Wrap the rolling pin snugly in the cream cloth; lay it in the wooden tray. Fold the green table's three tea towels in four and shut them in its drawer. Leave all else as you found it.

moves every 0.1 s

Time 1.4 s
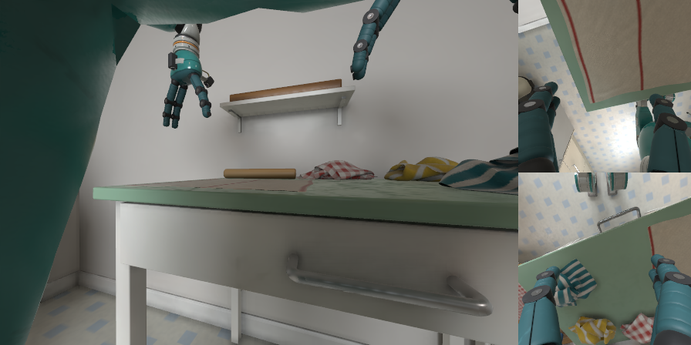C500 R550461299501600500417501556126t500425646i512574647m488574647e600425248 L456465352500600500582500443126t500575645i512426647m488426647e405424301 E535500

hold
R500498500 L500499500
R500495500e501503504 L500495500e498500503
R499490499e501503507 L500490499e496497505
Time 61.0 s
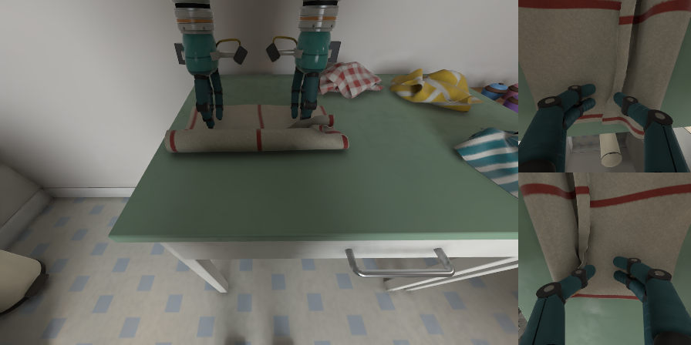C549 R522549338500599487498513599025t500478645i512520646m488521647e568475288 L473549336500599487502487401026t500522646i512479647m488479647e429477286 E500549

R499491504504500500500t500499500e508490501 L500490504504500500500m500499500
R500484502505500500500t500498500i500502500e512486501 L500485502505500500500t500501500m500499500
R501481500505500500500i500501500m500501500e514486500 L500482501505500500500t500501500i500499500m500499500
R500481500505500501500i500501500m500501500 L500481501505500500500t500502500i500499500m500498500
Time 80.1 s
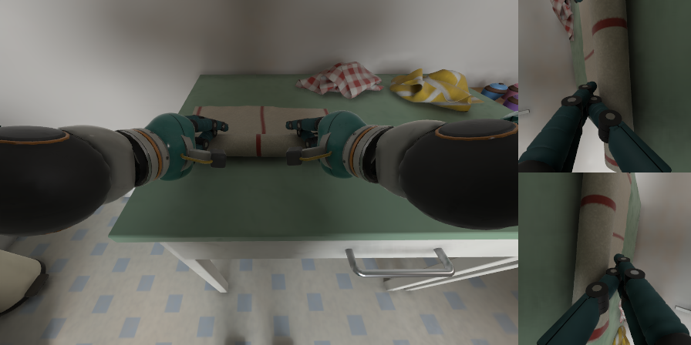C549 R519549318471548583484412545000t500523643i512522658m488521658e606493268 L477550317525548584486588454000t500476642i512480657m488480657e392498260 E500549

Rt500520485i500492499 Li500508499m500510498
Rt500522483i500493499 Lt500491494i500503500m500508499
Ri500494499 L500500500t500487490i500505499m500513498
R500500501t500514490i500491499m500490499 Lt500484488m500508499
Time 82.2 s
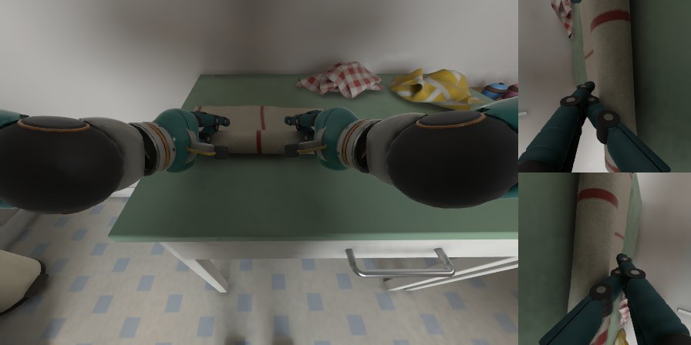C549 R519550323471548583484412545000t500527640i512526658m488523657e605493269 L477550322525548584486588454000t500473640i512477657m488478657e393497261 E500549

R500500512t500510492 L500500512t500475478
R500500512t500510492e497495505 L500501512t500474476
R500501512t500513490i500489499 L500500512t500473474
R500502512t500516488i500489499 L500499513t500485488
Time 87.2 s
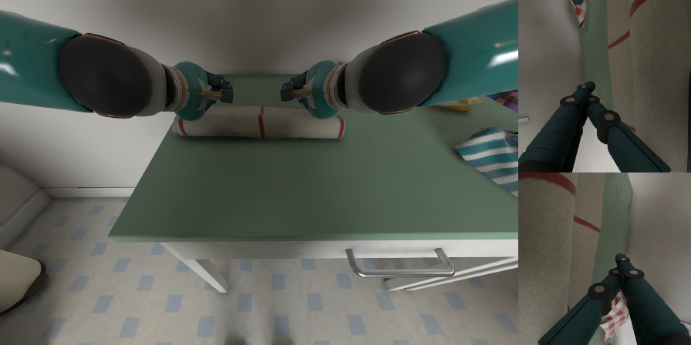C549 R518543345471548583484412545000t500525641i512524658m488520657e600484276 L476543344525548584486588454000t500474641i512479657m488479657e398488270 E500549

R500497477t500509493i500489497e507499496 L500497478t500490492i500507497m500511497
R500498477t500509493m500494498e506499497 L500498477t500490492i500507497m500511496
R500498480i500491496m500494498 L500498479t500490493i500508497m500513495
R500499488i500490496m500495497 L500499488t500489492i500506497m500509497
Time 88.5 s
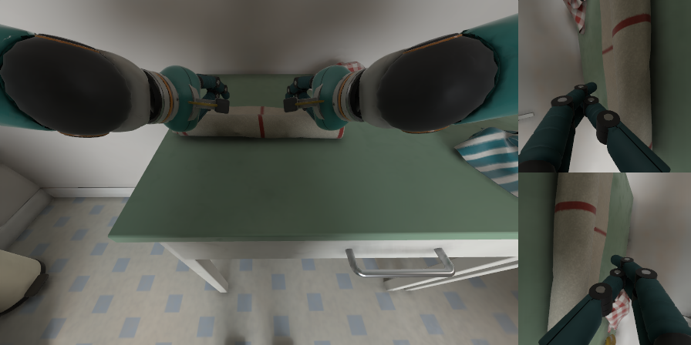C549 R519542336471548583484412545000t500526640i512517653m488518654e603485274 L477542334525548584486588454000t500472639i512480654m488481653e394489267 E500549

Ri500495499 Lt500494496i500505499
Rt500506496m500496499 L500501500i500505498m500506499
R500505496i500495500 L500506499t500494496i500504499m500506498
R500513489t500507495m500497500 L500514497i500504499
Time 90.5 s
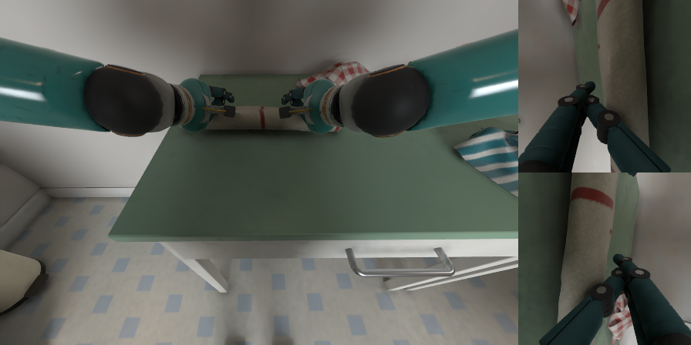C549 R518549346471548583484412546000t500528639i512521657m488522657e599488275 L477550346525548584486588454000t500472640i512478657m488479657e400492270 E500549

R500501515t500526476i500487498m500491499e494496504 L499502515t500475477m500513498
R500502515t500526475i500487498 L499501515t500474475
R500501515t500526474i500487498m500491499 L499501515t500474475i500510499
R500501514t500527473i500486498 L500501515t500474474i500510499m500514498
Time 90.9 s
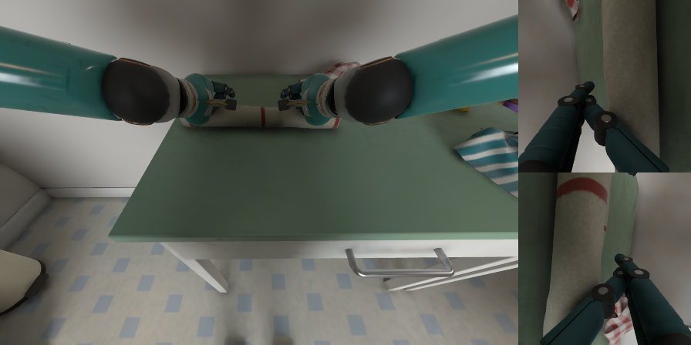C549 R518550352471548583484412546000t500530638i512524657m488524657e596487277 L476550352525548584486588454000t500470638i512476657m488477657e402491271 E500549

R500502514t500527473 L499501515t500474473i500510499
R499502515t500527472 L499501515t500473473
R499502515t500527471 L500501514t500473472m500515498
R500502514t500528470 L500501514
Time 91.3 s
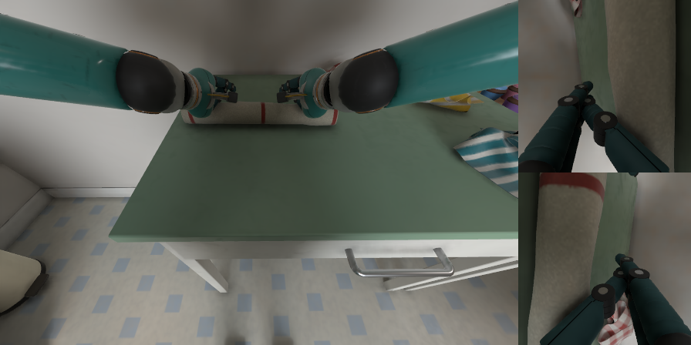C549 R518549358471549582484413546000t500530638i512524657m488525657e594487278 L476550359525548584486587453000t500469638i512474657m488475657e405491273 E500549

R500502514t500528469 L500501515e507497506
R500502514 L499501515t500473472
R500502511t500529468e493500503 L499501511t500473471
Rt500529467 L499502505t500472470
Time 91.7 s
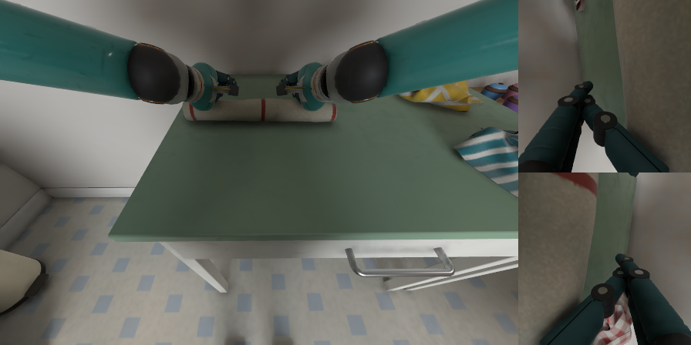C549 R518549364471549582484413546000t500530638i512525657m488525657e591486280 L476549364525549584487587453000t500469637i512474657m488475657e408489275 E500549

Lt500472469
R500503500t500529466
Lt500472468
R499502500 L500501500t500471466
R499497500 L499496500
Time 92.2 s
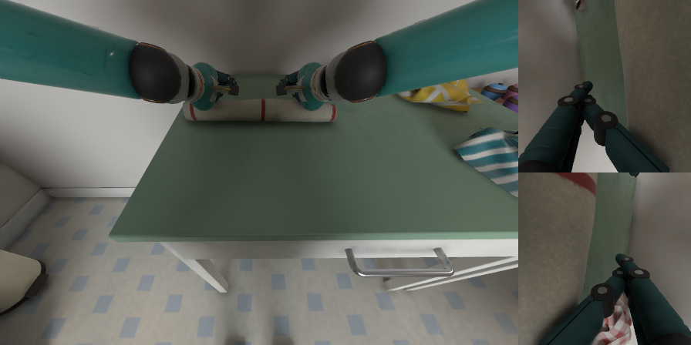C549 R518549364471549582484413546000t500530638i512525657m488525657e591485280 L476549364525549584487587453000t500469637i512474657m488475657e408489275 E500549

R500492500 L499491499
R500487500t500529467 L500487500501500500500t500476475
R500487497t500514488 L500487497t500488489
R500492488t500509493 L501492488t500491493
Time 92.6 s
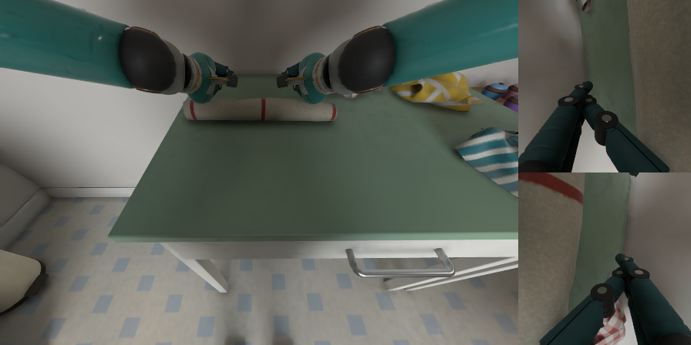C549 R518544363471548583484412545000t500529638i512524657m488524657e592483280 L476544364525548584486588454000t500471638i512475657m488476657e406486275 E500549

R500496480t500508494 L500496481t500491493
R500497478t500509493e510498496 L500497478t500490493i500509498m500513497
R500497478t500509494i500488497m500492498e509497497 L500497477m500512497e490498495
R500497478m500493498e509498496 L500498477t500490493i500507497m500511497
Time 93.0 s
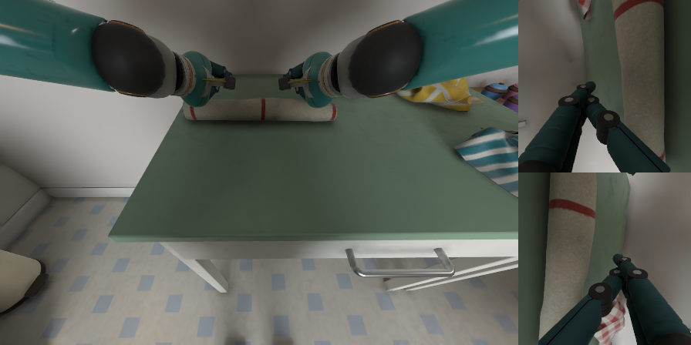C549 R518542354471548583484412545000t500526641i512520657m488520657e597482278 L476543354525548584486588454000t500473640i512479657m488480656e401486273 E500549

R500498479t500509494i500490497m500494498 L500497480t500491492i500507497m500512496
R500499488i500489496m500494497 L500499488t500491494i500508497m500509497
Rt500508494i500487495m500494497 Li500507497m500508497
Rt500507495i500492497m500494497 Lt500490492m500508497
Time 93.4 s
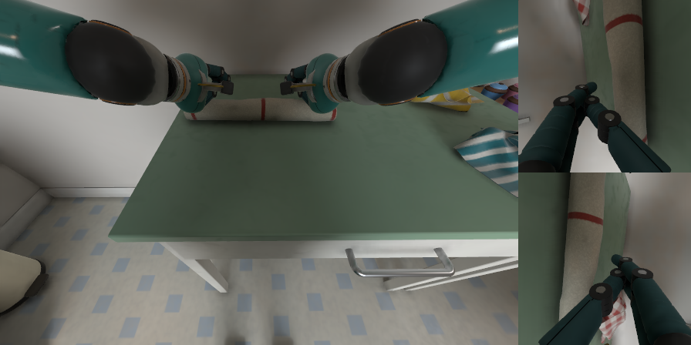C549 R518541348471548583484412545000t500527640i512517655m488519655e599482277 L476542349525548584486588454000t500473640i512481654m488481655e399486271 E500549

Ri500494497 Lt500492494m500507497
R500503500t500506495m500495498 L500502501t500493495i500505497m500507497
R500510502i500495497m500496497 L500510503t500493495m500507497
R500516503t500505496i500495497 L500517505t500494495i500505497m500506497
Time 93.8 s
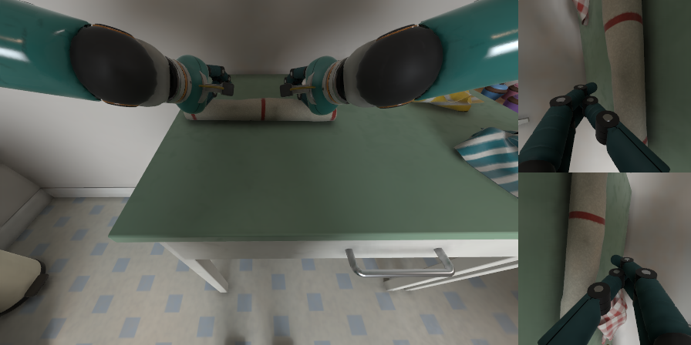C549 R518543349471548583484412545000t500527640i512517653m488518653e599483277 L476543349525548584486588454000t500471639i512481653m488481653e400487271 E500549

R500515503t500506495 L501516503t500496496
R500511502t500505496 L500511501t500496496
R500509499t500505496i500496498 L500509500t500494495
R500508499t500505495i500495499m500496500 L500509500t500493494
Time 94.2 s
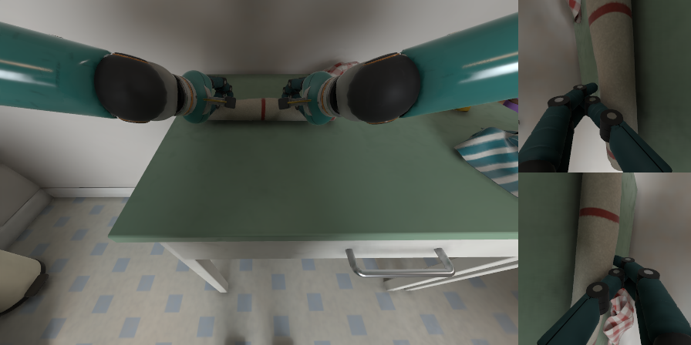C549 R518549349471548583484412545000t500528639i512517652m488517652e598487276 L476549350525548584486588454000t500471638i512482652m488482652e401491271 E500549

R500506500t500507495i500495500m500495501 Lt500494495i500504499
R500503501t500508494i500494501 L500502501t500491493i500505500m500506499
R500503506t500511492i500493501m500494501e496497503 L500502506t500490493i500506501m500507500
R500502512t500512491i500493501 L500501512t500488491m500507501
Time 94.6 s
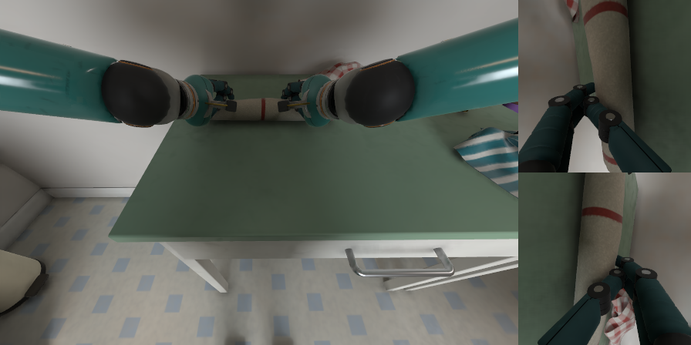C549 R518550351471548583484412545000t500528639i512518654m488519654e597488277 L476550352525548584486588454000t500471638i512481653m488481652e402492271 E500549

R501502515t500514489i500492500m500493500 L500500515t500487489i500507501m500508501e506495506
R500501515i500492500m500493500 L500500515t500490492
R500500515t500516487 L500499515i500508500m500510500
R500500515t500518485i500490499 L499500515t500488490i500508500
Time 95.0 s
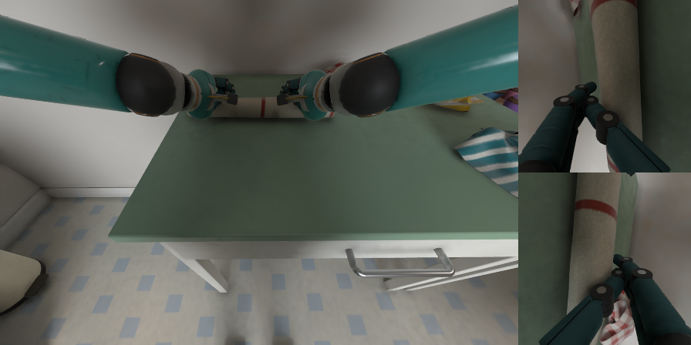C549 R518550357471548583484412545000t500528639i512520656m488520656e594487278 L476550358525548584486588454000t500472639i512480655m488480655e405490273 E500549

R500500515t500520483 L499500515t500487490
R500500515t500521481i500485498m500491500 L500501514t500485488m500510499
R500500515t500523479i500489499m500491500 L500501514t500483486
R500500515t500524478i500486498m500490499 L499500515t500482484i500509500m500511499
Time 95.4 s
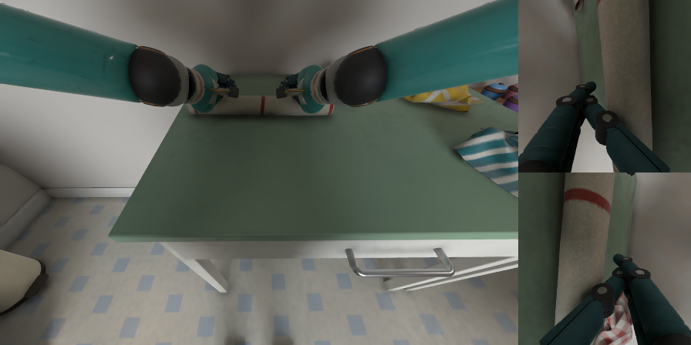C549 R518550364471548583484412546000t500529639i512522657m488523657e591487280 L476550364525548584486588454000t500472639i512479656m488479656e408490275 E500549

R500501515t500524476i500487498m500491499e491497505 L499501515t500481483i500509500m500515498
R500501515t500526474 L499501515t500479481i500509499m500512499
R500501515t500527473 L499502515t500478480i500509499m500513498
R500501515t500527471m500490499 L499502515t500477478m500513498e510498505
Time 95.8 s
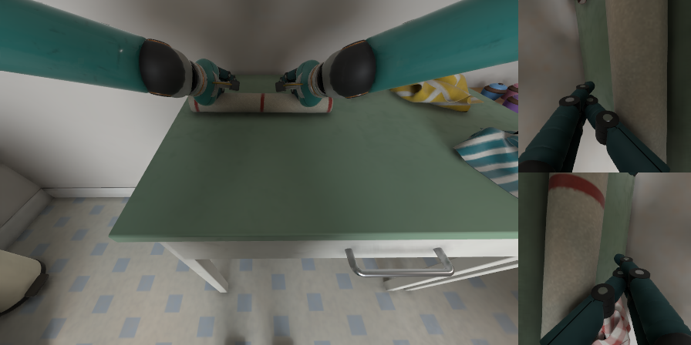C549 R518550370471548583484413546000t500530638i512523657m488524657e587486282 L476549371525548584487587453000t500471639i512477657m488477657e412489277 E500549

R500501515t500528470 L499502515t500476477
R500502513t500528469i500486498 L499502513t500475475
R500502508t500528469 L499503508t500474473
Rt500528468 Lt500473472
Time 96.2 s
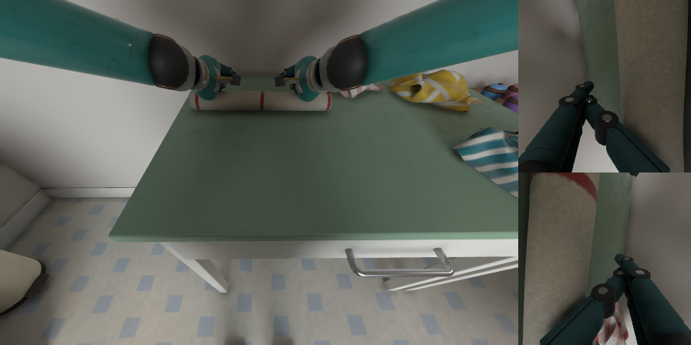C549 R518549375471549582484413546000t500531637i512524657m488526658e584485283 L476549376525549584487587453000t500470638i512475657m488477657e416488279 E500549

Lt500472470
Rt500529467i500485498 Lt500471469
Lt500471468
R499499500t500529466 L499499500t500471467
R499494500m500489499 L499494500t500471467
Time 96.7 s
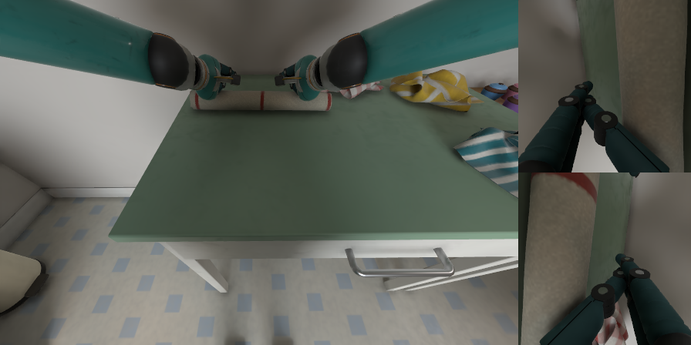C549 R518549375471549582484413546000t500531637i512525657m488526658e584485283 L476549376525549583486587453000t500469637i512474657m488475657e415487279 E500549

R500489500 L499489500t500471466
R500486499t500518482 L500486499t500480480
R500487493t500510492 L500487494t500489490
R501489487t500508494 L500489487t500491493
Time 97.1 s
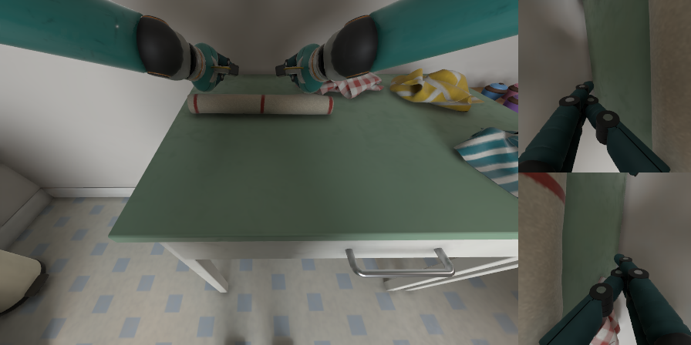C549 R518543373471548583484412545000t500528639i512522657m488524658e586482283 L476543374525548584486588454000t500472639i512476657m488478657e412485279 E500549

R500490483t500508494i500487497m500492498e512490498 L500490483t500491493i500510498m500513497
R500491482t500508494 L499491482
R500490482t500508494i500490497m500493497 L500491482t500491493i500507497m500510497e488491497
R500491482i500489496m500493497 L500491482i500507497m500509497
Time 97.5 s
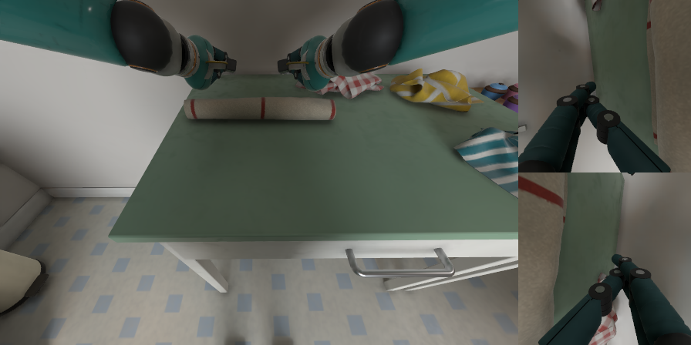C549 R518538365471548583484412545000t500527640i512519656m488520656e592478282 L476539366525548584486588454000t500473640i512480656m488480656e407481277 E500549

R500493487t500507494i500488495m500494497 L500493487i500508497m500509497
Rt500507495i500493497m500494497 L500498494t500491493i500507497m500508497
Ri500494497 Li500506497m500508497
Rt500507494i500495497m500495497 Lm500507497
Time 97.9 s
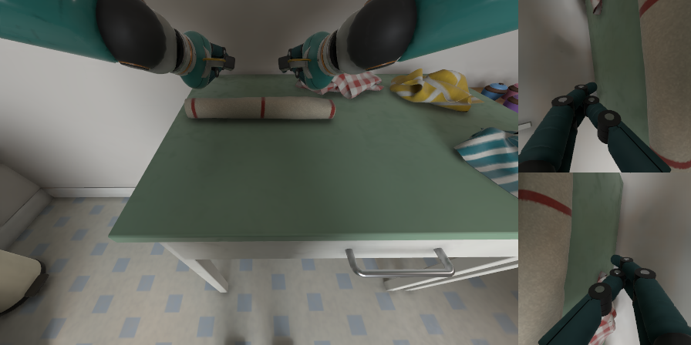C549 R518537363471548583484412545000t500528640i512517653m488518654e594477281 L476537363525548584486588454000t500472639i512481654m488481654e404480276 E500549

Rt500505496 Lt500492493i500505497m500507497
Ri500495497m500496497 Lt500493494m500506497
Rt500505496 Lm500506497
Ri500496498 Li500504498
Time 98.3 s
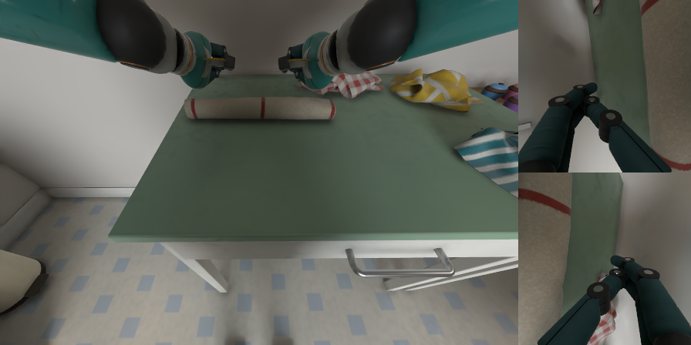C549 R518537363471548583484412545000t500529639i512517652m488518651e594477281 L476537363525548584486588454000t500471638i512481652m488482652e404480276 E500549

Lt500493495
R500501499 L500501499
R500505494 L501506493
R501511488t500504497 L500511486t500495495
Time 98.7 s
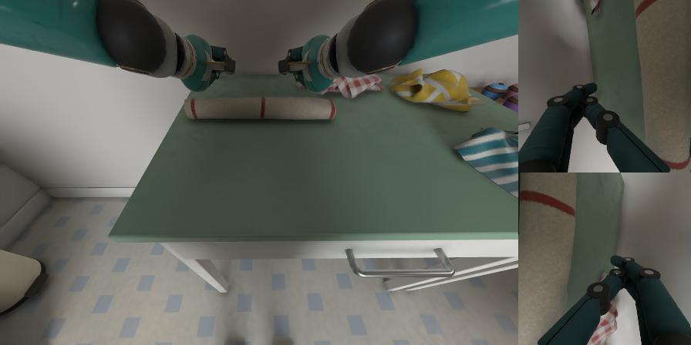C549 R518539361471548583484412545000t500529638i512517651m488518651e594477281 L476539361525548584486588454000t500470638i512481651m488481652e404481276 E500549

R501514485 L500514483t500496496
R500513484 L500514483t500495496
R499513484e503509496 L500514483t500494495
R499514486e502508497 L500514483
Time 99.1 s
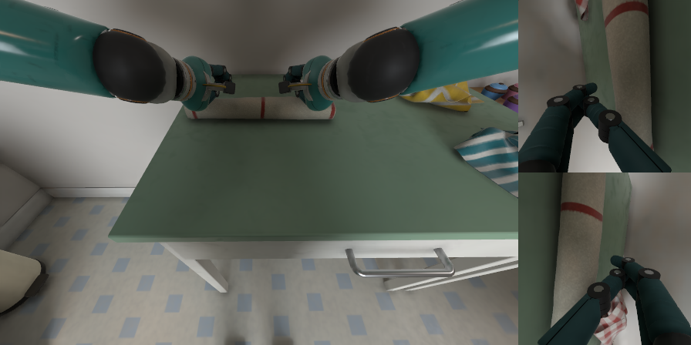C549 R518544354471548583484412545000t500529639i512517651m488518651e596482279 L476545354525548584486588454000t500470638i512481651m488482652e402486273 E500549

R500512491t500504496 L500512489
R500511496 L500511496t500493495e502505499
R500509500t500504497 L501510500t500495496m500505499
R500509500t500506497i500496500m500496500 L501509501t500494495
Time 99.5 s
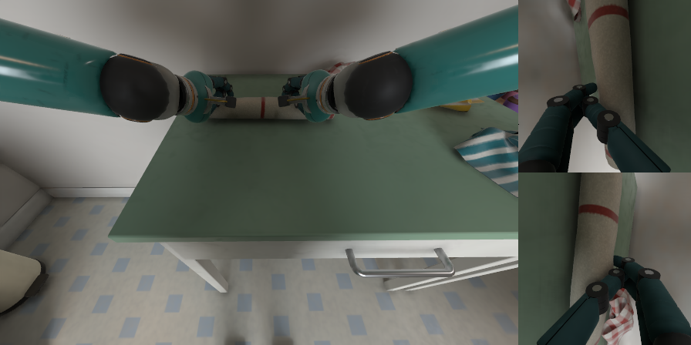C549 R518549353471548583484412545000t500529638i512517651m488517651e596485278 L476550352525548584486588454000t500470638i512481651m488481652e402489272 E500549

R500506500t500506496i500495501 L500506500t500494496
Ri500494501m500495501 L499502501t500493494i500505500m500506499
R500501505t500504497i500492501m500494501 L499501505t500492494i500507501m500507500
R500501511t500506495i500491500m500494501 L500500511t500494495i500509501m500507501
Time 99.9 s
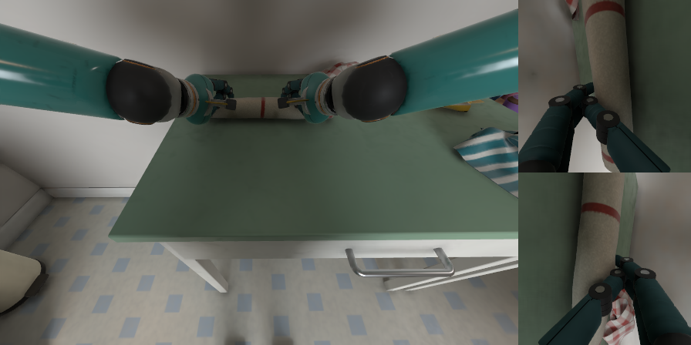C549 R518550354471548583484412545000t500528640i512518654m488518654e595486278 L476550354525548584486588454000t500471638i512481653m488481653e403490272 E500549

R500501514t500509493i500492500 L501499514t500491493i500509501m500508501
R500502514t500511492m500494500 L500500514t500492494i500508500
R500502514t500514489i500492500 L500501514t500489492i500507500m500509500
R500502514t500515488m500493500 L500500514t500487490
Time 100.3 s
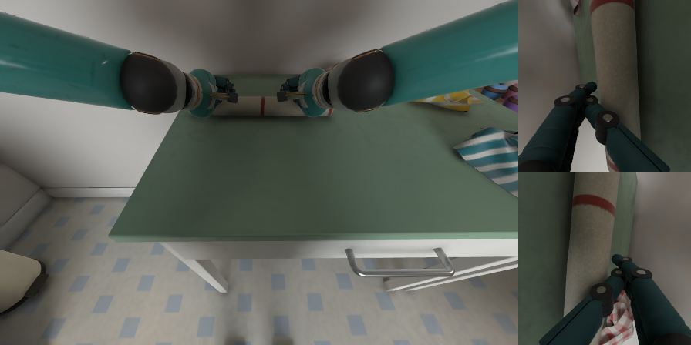C549 R518550359471548583484412546000t500528639i512519656m488519655e593486279 L476550359525548584486588454000t500472639i512480655m488481655e405490274 E500549

R500501515t500516487m500493500e492497505 L500500515t500486488
R500500515t500518484i500487498m500492500 L500500515t500484487i500508500m500510499
R499501515t500520483i500487498m500492500 L499500514t500482485
R499501514t500521481i500488498m500492500 L499501514t500481483i500509500m500511499e508496505
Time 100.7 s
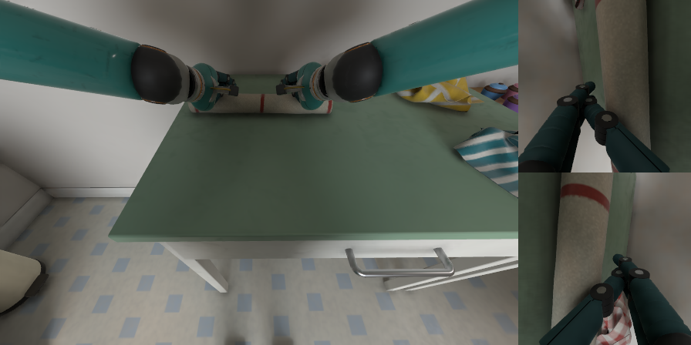C549 R518549367471548583484413546000t500529639i512521657m488522657e589485281 L476550366525548584486588454000t500471638i512477657m488479656e408489276 E500549

R499502514t500522480m500491499 L500501515t500480482m500512499
R500501515t500523478i500488499m500491499 L500501515t500479481i500510499m500515498
R500501514t500524476 L499502514t500478479i500510499m500514498
R500502514t500525474i500487498 L499502514t500477477m500514498
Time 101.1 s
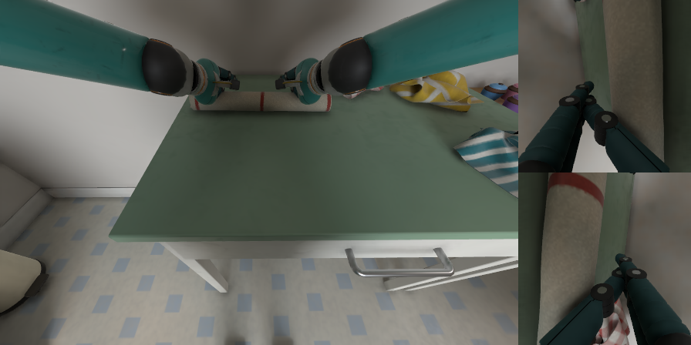C549 R518549373471549583484413546000t500530638i512525658m488524657e586485282 L476550372525548584487587453000t500470638i512475657m488477657e412488278 E500549

R500502515t500526473 L499502515t500476476
R499502515t500527471i500489498 L499503515t500475474m500514498
R499503515t500528470i500492499 L499503515t500474472
R500503515i500491499 L499503514t500473471
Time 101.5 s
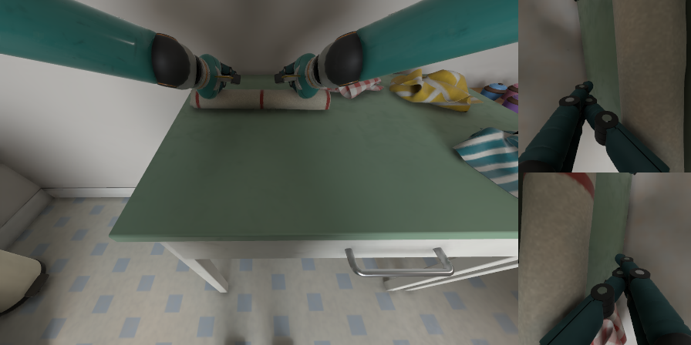C549 R518549379471549582484413546000t500531638i512524657m488525658e581485284 L476549379525549584487587453000t500469638i512475658m488476657e417487280 E500549

R500504515t500528470 L499503515t500472469
R499504515t500528469 L499502515t500471468
R499503515t500528468 L499502515t500470466
R499503514t500528467 L499502514
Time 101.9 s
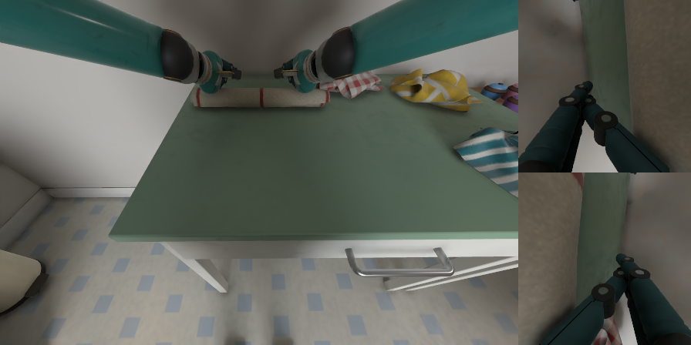C549 R518549385471550582484413547000t500531637i512525658m488526658e576484285 L476549385525549583487587453000t500469637i512474658m488475657e422487282 E500549

R499503509 L499502509t500471466
hold
Rt500528468 Lt500472468
hold
L499502501
R499500501 L499499501
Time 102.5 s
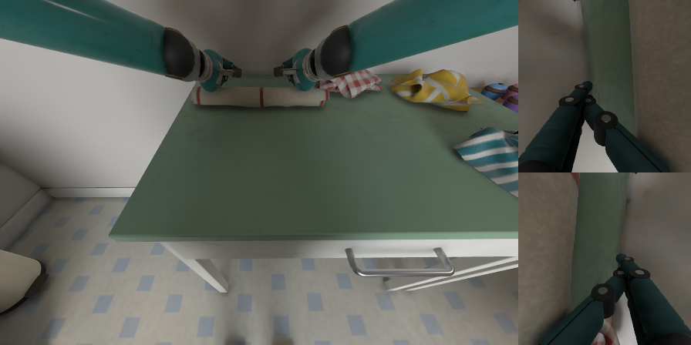C549 R518549386472550582483413547000t500531637i512526658m488526658e574484286 L476549386525549584487587453000t500469637i512474658m488475657e425487282 E500549

R499496500 L499495500
R499492500e504496500 L500492500t500472469
R500489500t500524475e503493501 L500490500t500483484
R500490499t500512490e503493501 L500491499t500491493
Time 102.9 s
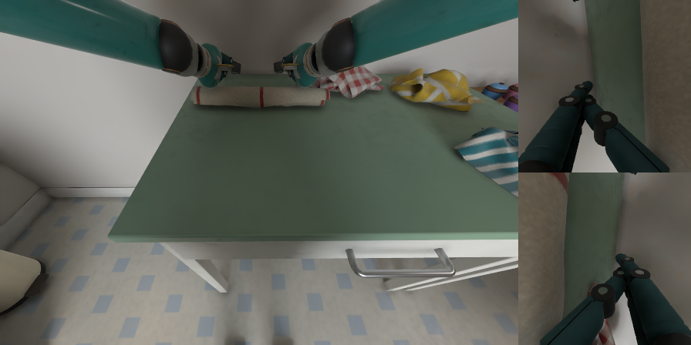C549 R518546386471548583484412546000t500531637i512525658m488526658e575482286 L475546386525548584487588454000t500469637i512474658m488475657e423485282 E500549

R500493498t500508494 L499492497500500501500t500494495
R497489491497501500500t500507494 L495489488497498501500t500494495i500510498m500513497e486479503
R496484482493502500500t500507495i500491498m500491498 L489486477494496502500
R496483477491502500500t500507494i500493498 L485485471492496502500i500507497m500510497
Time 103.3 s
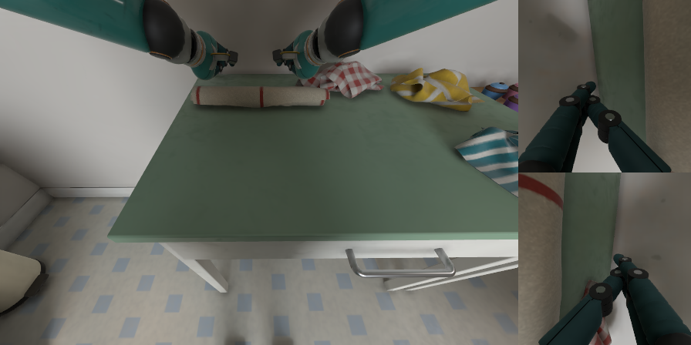C549 R517540382472552581485415550000t500527640i512521657m488521657e579474287 L473540380522552583487586450000t500473640i512479657m488481656e416476283 E500549

R496485476491502499500t500508494i500494497m500494497 L485485469491496502500i500507497m500512496
R496485476491502499500t500507495i500494497m500494497 L485485470491495502500m500508497
R496485477491502499500t500508495i500494497m500494497e502469501 L485486470491495502500i500506497m500508497
R494490483491502500500t500506495m500494497e496473502 L484489471490496502500i500506497m500507497
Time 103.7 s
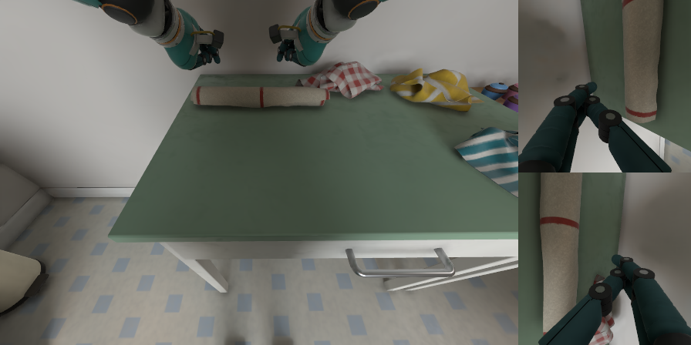C549 R515533371475562574485422561000t500528639i512518655m488519655e582461288 L467534367515562577488578439000t500472639i512481655m488482655e406464280 E500549

R491494489490502501500t500505496i500495497 L482491472490496502500t500493495m500507497e485473493
R489499492490502502500m500495497 L481493473489496501500t500494496i500505497m500506497e486475492
R490496494491502502500t500505496i500496497 L480491474489496501500t500495496m500506497e485477490
R490498492490502502500 L480493473489496501500t500497497m500505497e486479490
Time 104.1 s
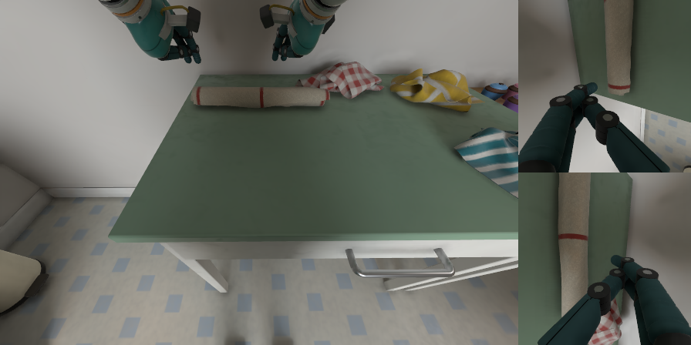C549 R512532367476571567488430570000t500528639i512517653m488518653e577453288 L460530356511572569490570429000t500471639i512481653m488482653e399454276 E500549

R490498492490501502500i500497498m500496498 L481493473490496501500i500504498
R490498493490501502500t500504497i500497498m500496498 L481492474490496501500t500496497
R491498493490502501500 L481492474489496501500t500496497i500504498
R490497493491502501500 L481492474489496501500
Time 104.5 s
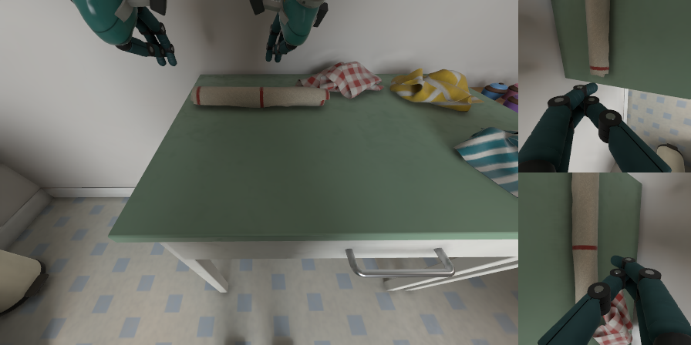C549 R507530363476580555492442581000t500529638i512517651m488518651e573450289 L450526342506583556495556417000t500471638i512482651m488482652e393446271 E500549

R490497493491502502500 L481492474490496501500
R491498493490502502500 L481493473490496501500
R490498492490502502500 L481492474490496501500
R490498492491502501500 L481492474490496501500e490486486
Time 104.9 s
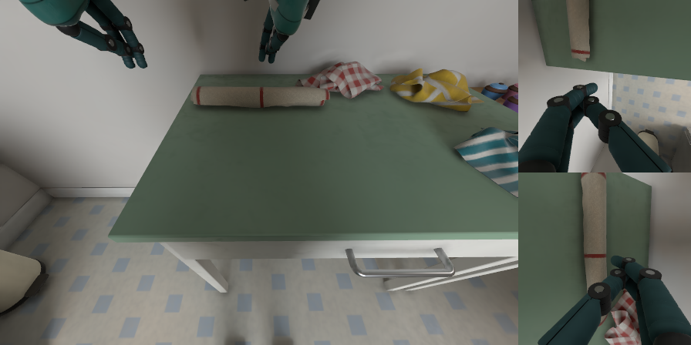C549 R503529360475587543496454589000t500529638i512517651m488518651e570450290 L442523330502590543499543410000t500470638i512482651m488482652e386440264 E500549

R491498493491502501500m500497499 L482492475490496501500
R494499496494501501500t500503497 L488496484493497501500t500497497
Rt500503498 L496499495
hold
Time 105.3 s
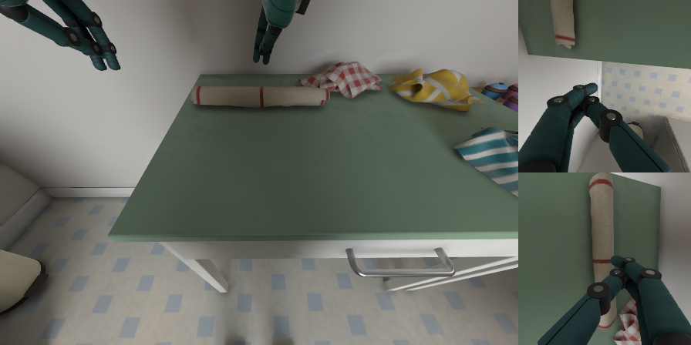C549 R500529357475590536498462593000t500529638i512517651m488518651e568451290 L437521322500594535503535406000t500471638i512482651m488482652e384437260 E500549

R501500500t500503497 Lt500496498m500504499
Rt500503497
Lt500497497
Lt500499499
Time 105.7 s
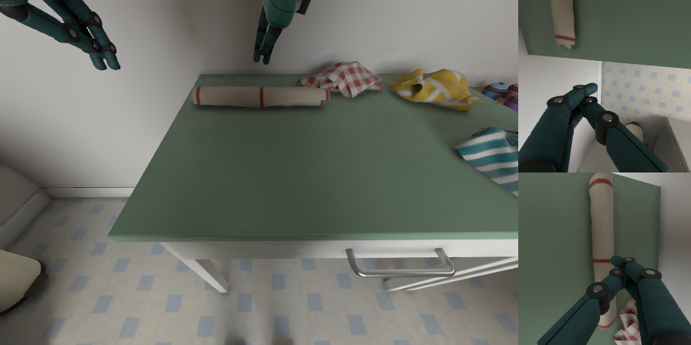C549 R500528357475590536498462592000t500529638i512517651m488518651e568451290 L437520322500594534502534406000t500470638i512482651m488482652e384437260 E500549

Rt500503498 L500500500
Lt500497498
Rt500503497
Rt500503498 L500500501
hold
